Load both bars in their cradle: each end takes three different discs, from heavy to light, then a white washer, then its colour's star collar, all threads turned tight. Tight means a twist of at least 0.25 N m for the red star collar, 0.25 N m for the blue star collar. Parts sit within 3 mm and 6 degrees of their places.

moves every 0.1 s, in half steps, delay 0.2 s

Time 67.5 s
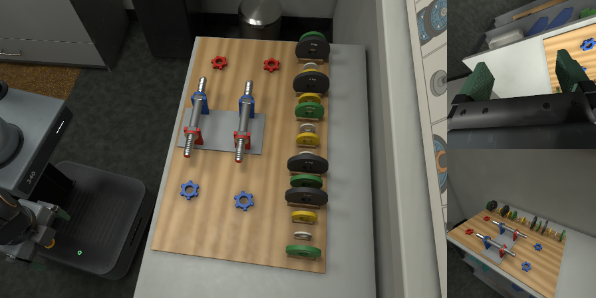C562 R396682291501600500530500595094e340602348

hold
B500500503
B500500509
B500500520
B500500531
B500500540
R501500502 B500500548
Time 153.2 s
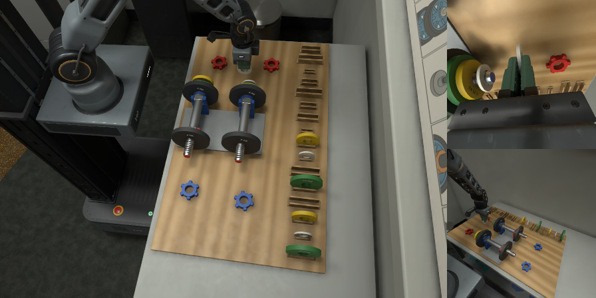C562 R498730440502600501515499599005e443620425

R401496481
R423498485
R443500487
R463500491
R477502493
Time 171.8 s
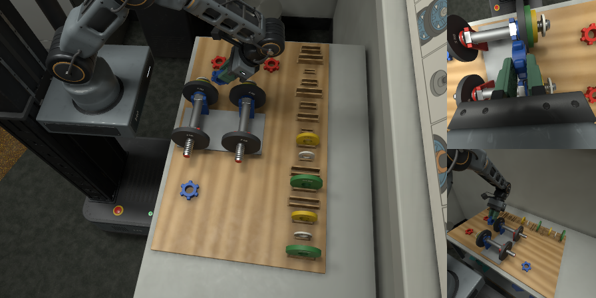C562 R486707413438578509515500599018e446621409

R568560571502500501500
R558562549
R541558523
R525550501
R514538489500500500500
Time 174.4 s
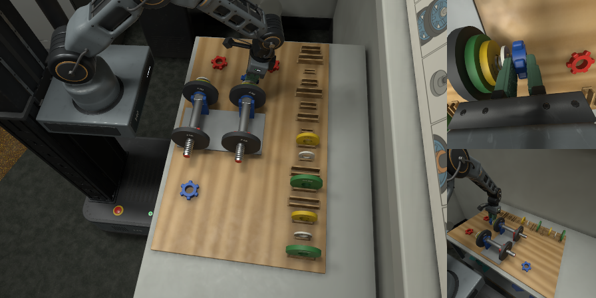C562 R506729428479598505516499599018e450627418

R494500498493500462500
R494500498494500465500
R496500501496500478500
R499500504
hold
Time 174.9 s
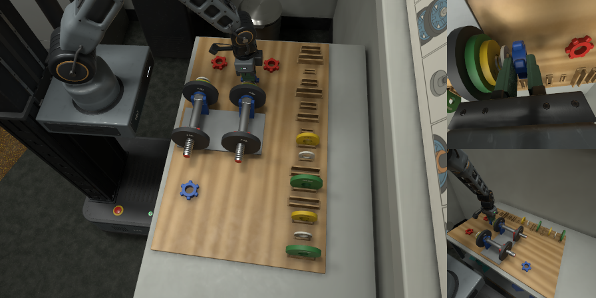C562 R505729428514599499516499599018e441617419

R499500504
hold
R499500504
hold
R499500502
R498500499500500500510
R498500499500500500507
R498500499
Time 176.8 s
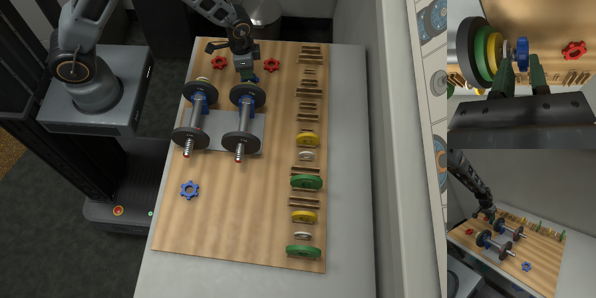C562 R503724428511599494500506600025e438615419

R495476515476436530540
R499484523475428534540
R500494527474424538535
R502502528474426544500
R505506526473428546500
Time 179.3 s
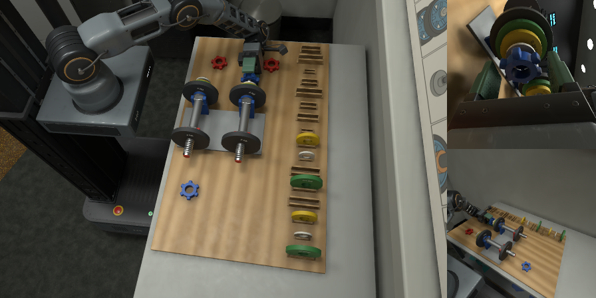C562 R504733428484502401485401501070e458674447

hold
hold
R499500502501500504500
R501500502500500506460
R501502502501500504460
R500502500499500502460
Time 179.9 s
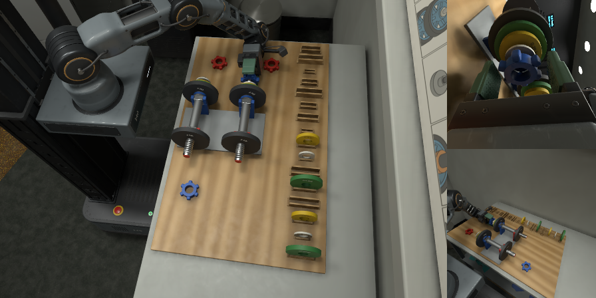C562 R504733426484501401488401501070e458673447

hold
hold
R500498500500500500460
R500500500500500500460
R500500500500500500490
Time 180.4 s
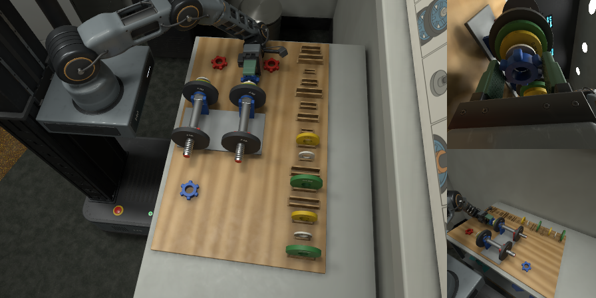C562 R504733427484500401490401501057e458674447

R500500500500500494490
R500500500496500459490
R501500498489500419500
R501500498486500400500
R501500498486500395500
R501500498486500395500
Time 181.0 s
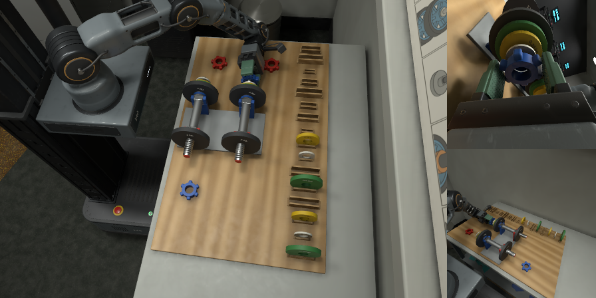C562 R504733427484500401471404504057e458674447

R501500498486500395500
R501500498486500395500
R501500498486500395500
R501500498486500395500
R501500498486498395500
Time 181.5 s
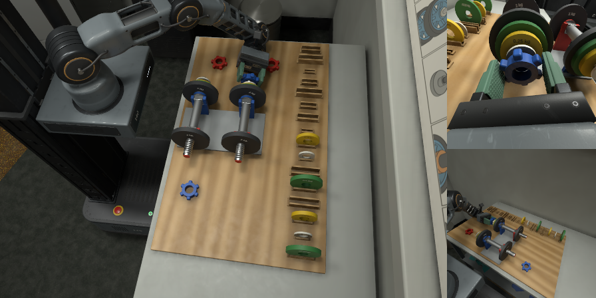C562 R504733426484500401404477516057e458674447

R501500498486498395500
R501500498486498395500
R501500498486498395500
R501500498484498395500
R501500498484500395500
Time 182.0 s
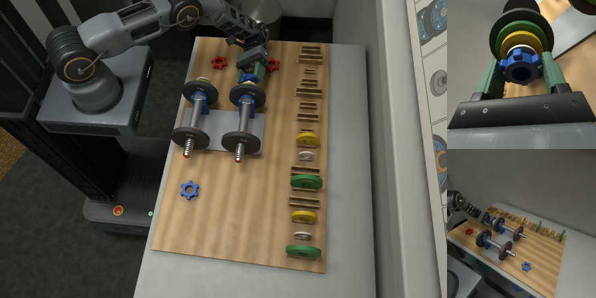C562 R504733426484501401426566512057e458673447

R501500498485500404510
R501500498490498436500
hold
R502498501499500496500
R500500500
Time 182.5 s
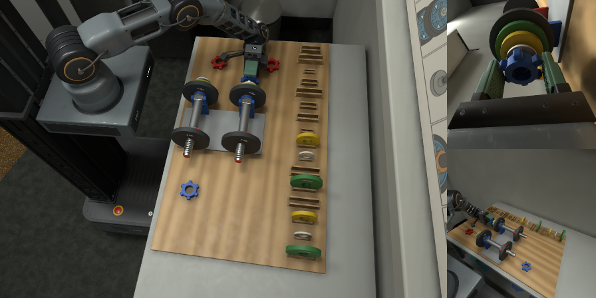C562 R504733426484501401496600501057e458673447

R500500500
R500500500500500508500
R500500500506500543500
R500500500512500583500
R500500500517500603500
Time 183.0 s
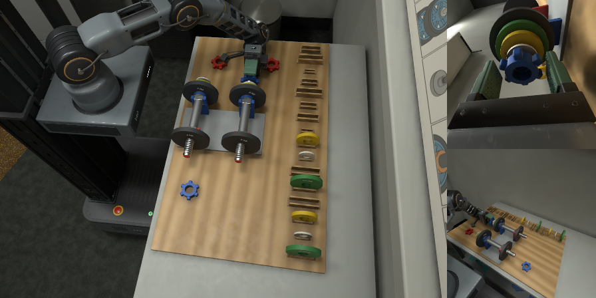C562 R504733426484501401499600501067e458673447

R500500500516500607500
R500500500515500609500
R500500500516500607500
R500500500516500607500
R500500500515500609500
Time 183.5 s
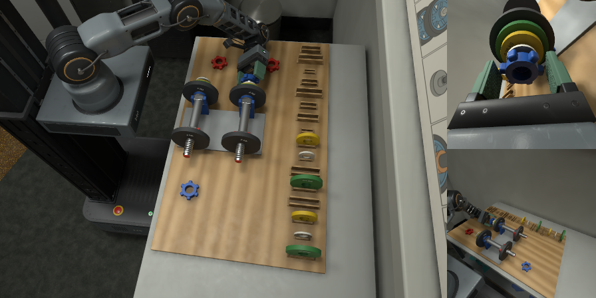C562 R504733426484501401431571512067e458673447

R500500500516500607500
R500500500516500607500
R501498498518500608500
R499500498516500607500
R500500500516500607500
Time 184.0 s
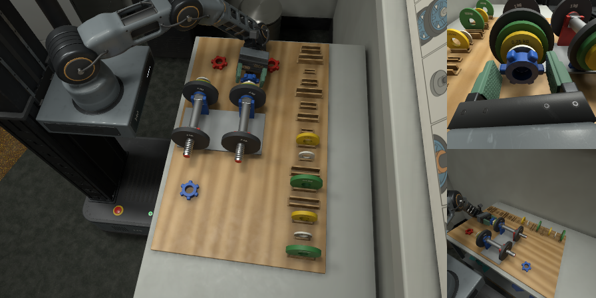C562 R504733426484500401403481516067e458674447

R500500500515500609500
R500498500516500607500
R500500500516500601500
R500500500510500564500
hold
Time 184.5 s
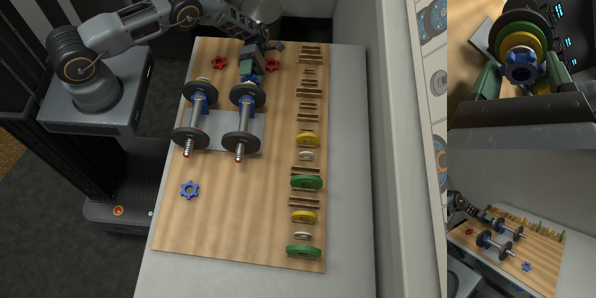C562 R504733426484500401462408506067e458673447

R500500500501500504500
R500500500500500500460
R500500500500500500460
R500500500501500498460
hold
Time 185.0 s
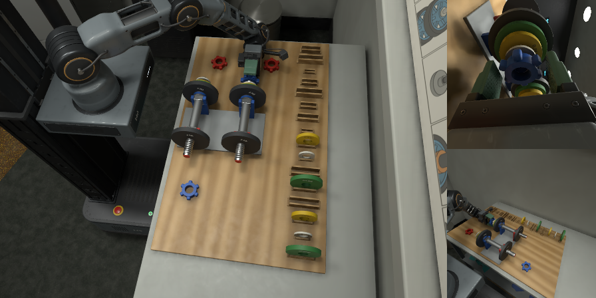C562 R504733426484500401499400500067e458673447

hold
R500500500500500500460
R500498500498500493490
R500498500494500458490
R501498498487500419490
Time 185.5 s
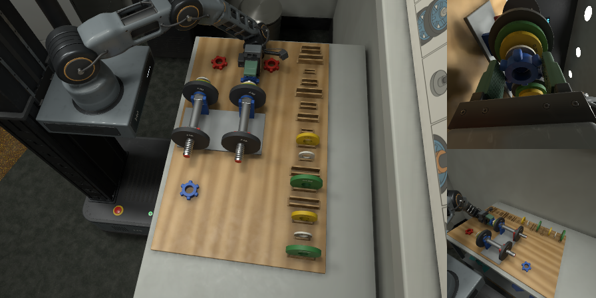C562 R504733426484501401499400499057e458673447

R501500498483500397500
R501500498484500393500
R501500498484500393500
R501500498484500393500
R501500498484500393500
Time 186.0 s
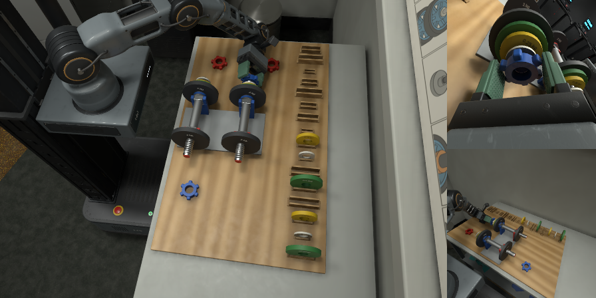C562 R504733426484501401429430511057e458673447

R501500498484500393500
R501500498484500393500
R501500498485500391500
R501500498484500393500
R501500498485500391500
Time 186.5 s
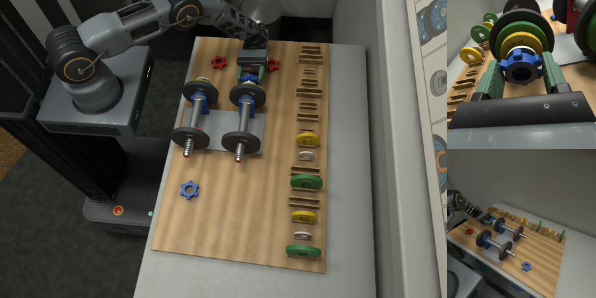C562 R504733426484501401403520515057e458673447

R501500498484500393500
R501500498484500393500
R501500498484500393500
R501500498486500400500
R501500498491500434500
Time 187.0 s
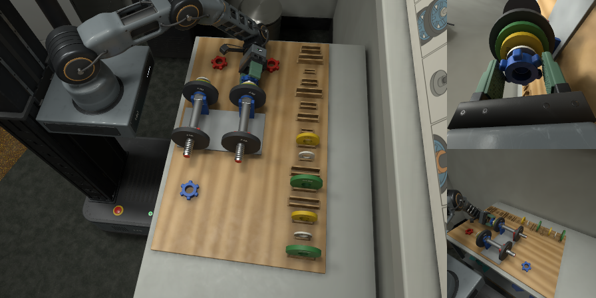C562 R504733425484500401463593506057e458673447

hold
hold
hold
R502500499500500500510
hold
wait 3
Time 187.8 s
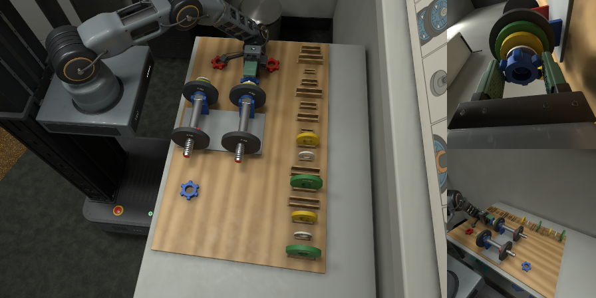C562 R504733425484500401501600500057e458673447

hold
R498500499504500522500
R498500499510500564500
R500498500515500596500
R500500500516500607500
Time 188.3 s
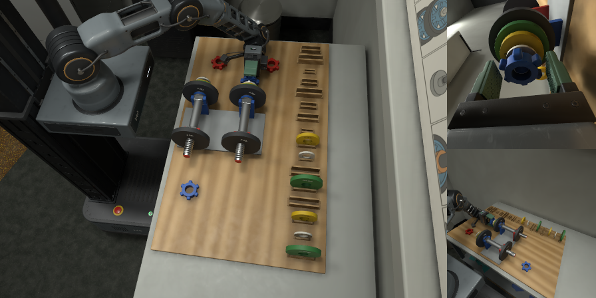C562 R504733425484500401496600501067e458673446

R500500500515500609500
R500500500516500607500
R500500500516500607500
R500500500515500609500
R500500500515500609500
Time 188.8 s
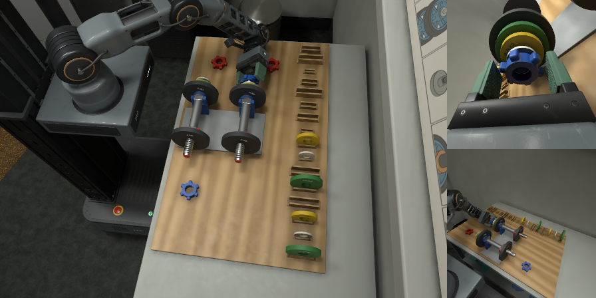C562 R504733425484500401424564512067e458673446

R500500500516500607500
R500500500516500607500
R500500500516500607500
R500500500516500607500
R500500500516500607500
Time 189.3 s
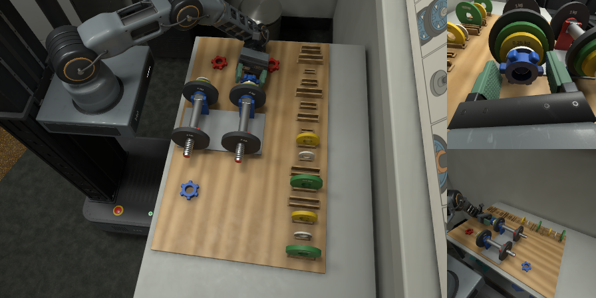C562 R504733425484500401405471515067e458673446

R500500500516500607500
R500500500516500607500
R500500500514500586500
R500500500508500544500
hold
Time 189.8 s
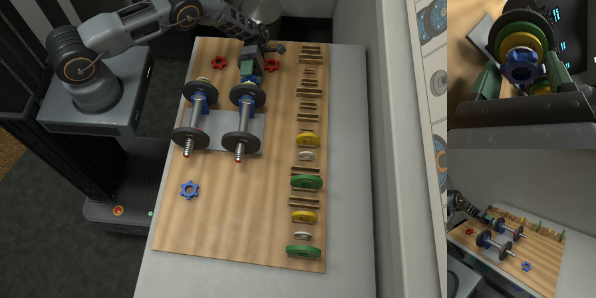C562 R504733425484500401470405504067e458673447

hold
R500498500500500500460
R500498500500500500460
R500500500500500500460
hold
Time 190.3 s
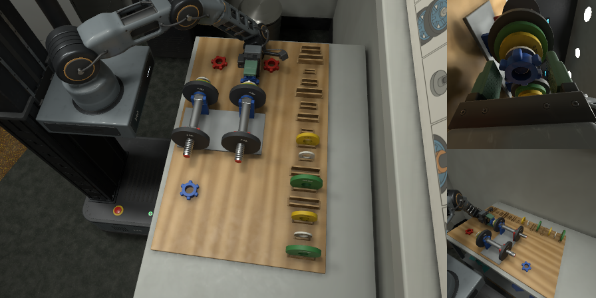C562 R504733425484501401500400499067e458673447

R501500498500500500460
R501498498501500498460
R501500498501500498490
R500500500500500500490
R501500498496500478490
R501500498490500436500
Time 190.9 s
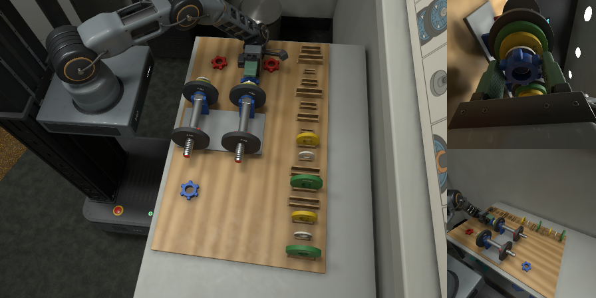C562 R504733425484501401499400499057e458673447

R499500498485500404500
R499500498484500393500
R499500498484500393500
R501500498485500391500
R501500498485500391500
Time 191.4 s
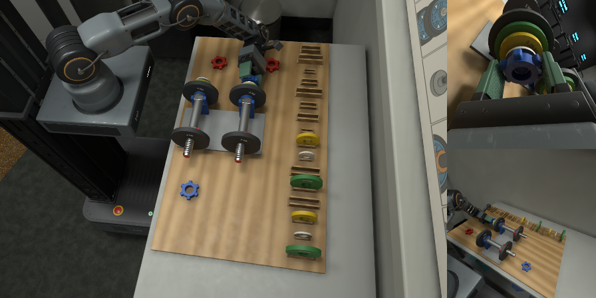C562 R504733425484501401444417508057e458673446

R501500498485500391500
R501500498484500393500
R501500498484500393500
R501500498485500391500
R501500498484500393500
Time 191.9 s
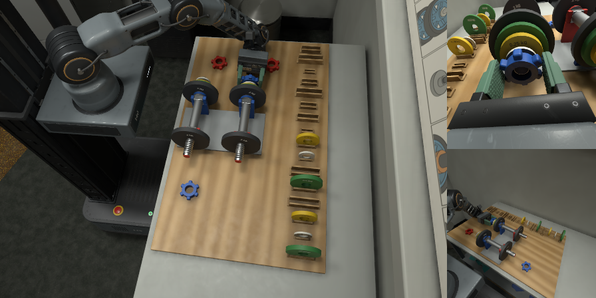C562 R504733425484500401401501516057e458673446

R501500498485500391500
R501500498485500391500
R501500498484500393500
R501500498484500393500
R501500498488500415510
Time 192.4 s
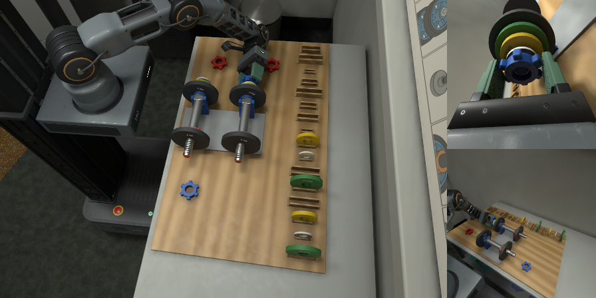C562 R504733425484500401446584509057e458673446

R501500498494500457500
hold
hold
hold
hold
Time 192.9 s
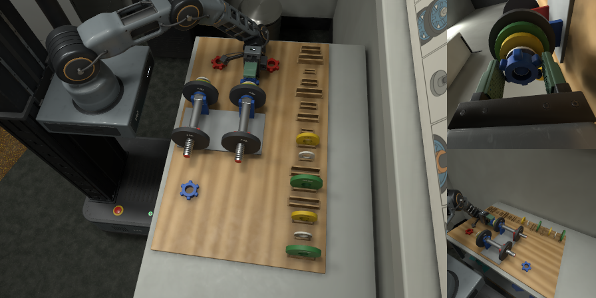C562 R504733425484500401501600500057e458673446

R500500500503500524500
R500500500510500564500
R500500500513500594500
R500498500516500605500
R500500500515500609500
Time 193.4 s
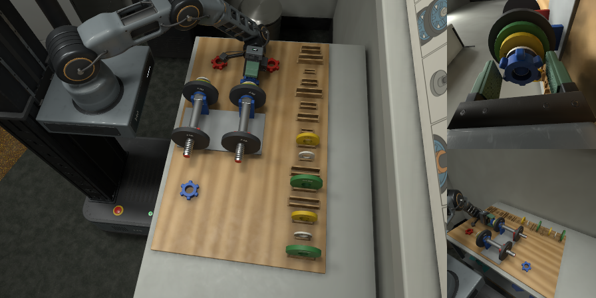C562 R504733424484501401481598504067e458673446

R500500500515500609500
R500500500516500607500
R500500500518500608500
R500500500518500608500
R500500500516500607500
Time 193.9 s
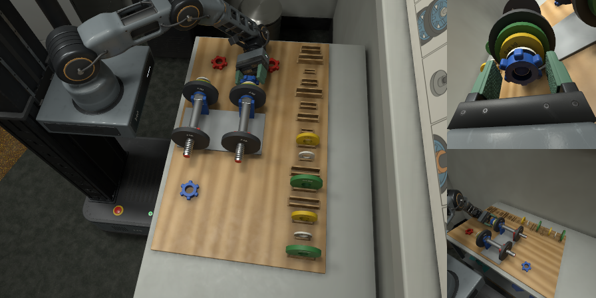C562 R504733424484500401409539515067e458673446

R500500500516498607500
R500500500515498609500
R500498500515500609500
R500500500516500607500
R500500500516500607500
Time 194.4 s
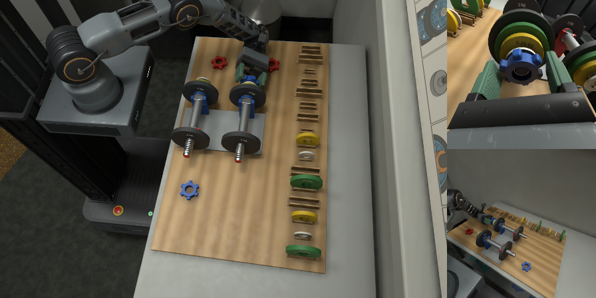C562 R504733424485501401418445512067e458672446

R500500500516500607500
R500500500512500583500
R500500500506500542500
hold
R500500500499500502500
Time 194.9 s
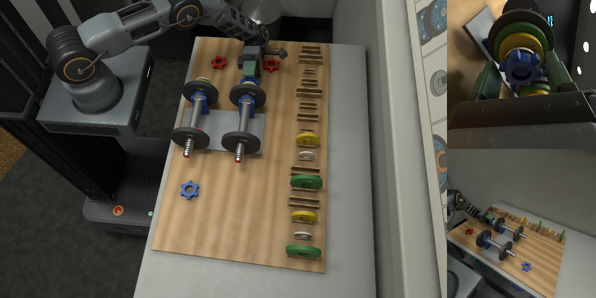C562 R504733424484501401494400500067e458672446

R501500498500500500460
R501500498500500500460
R500500500500500500460
R498500499500500500460
R500500500501500498460
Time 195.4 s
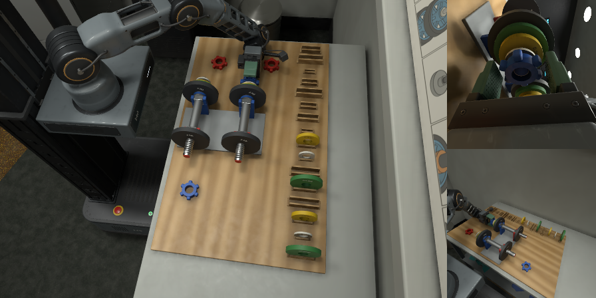C562 R504733424484501401500400500061e458672446

R500500500501500498490
R498500499497500476490
R498500499490500436490
R498500499487500404500
R498500499484500393500
